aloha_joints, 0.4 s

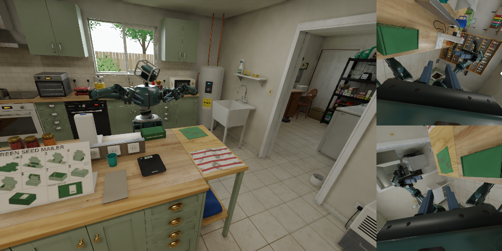R joints 110 59 -87 104 -34 63 45, 425 -111 373, 2 86 -51, -2 -51 -86, 30. L joints 114 58 -92 102 -30 62 41, 431 112 376, 1 -87 -50, 0 -50 87, 31. Torso joints 455. Base. Camera 1798 -251 770, -83 37 -42, 37 92 6
[1.997, 1.019, -1.607, 1.775, -0.527, 1.088, 0.710, 0.28, 1.928, 1.038, -1.513, 1.812, -0.597, 1.093, 0.783, 0.27, 0.455, 0.000, 0.000, 0.000]

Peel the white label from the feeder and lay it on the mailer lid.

[1.996, 1.018, -1.607, 1.773, -0.528, 1.089, 0.709, 0.28, 1.927, 1.038, -1.514, 1.812, -0.598, 1.092, 0.783, 0.27, 0.455, -0.001, -0.008, 0.002]
